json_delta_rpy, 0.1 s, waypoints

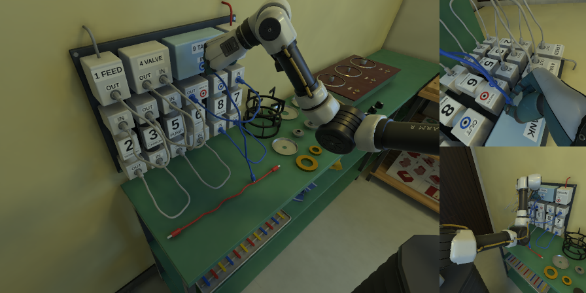R 613 -471 1177, 49 -57 -66, 64 75 -17, 3, tips 16 34 124, 16 60 125, 7 45 63, -10 42 56, -22 42 50. Base. Camera 436 169 1481, 17 -72 -67, -97 -24 1

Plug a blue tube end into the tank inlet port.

{"arm": {"position": {"x": 10.0, "y": -7.8, "z": -1.3}, "rotation": {"roll": -0.6, "pitch": -1.1, "yaw": 0.9}, "grip": 0.00, "thumb": {"thumb_x": 0.8, "thumb_y": 12.6, "thumb_z": -4.0}, "index": {"index_x": 2.3, "index_y": -12.2, "index_z": -3.7}, "middle": {"middle_x": -0.1, "middle_y": 0.2, "middle_z": 0.7}, "ring": {"ring_x": 0.4, "ring_y": -1.3, "ring_z": 1.6}, "little": {"little_x": 0.7, "little_y": -1.0, "little_z": 0.7}}, "base": {"forward": 0.6, "left": -0.5, "turn_left": 0.0}}
